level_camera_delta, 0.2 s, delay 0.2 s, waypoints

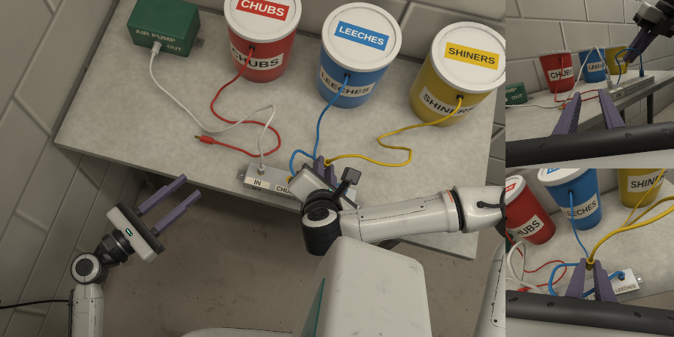R 151 943 356, 14 70 70, 77 36 -52, 16. L -133 994 326, 74 -1 67, 67 1 -74, 36. Base. Camera 1065, 0 94 35, 100 0 0

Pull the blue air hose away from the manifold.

R488521477497495467484 L500500500500501500500 B500500500
